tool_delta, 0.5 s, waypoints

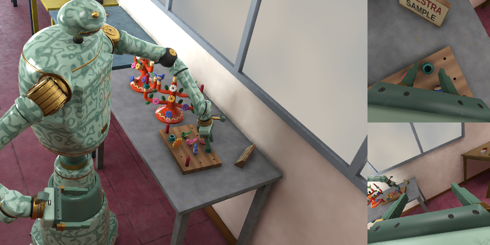R -161 969 777, 94 21 27, 25 12 -96, 110. L 314 1233 1458, 34 94 -9, -26 0 -97, 51. Base. Camera 2112, 9 61 79, 99 -15 0

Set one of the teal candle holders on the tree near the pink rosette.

R500500500 L487499528501500498500 B500500500
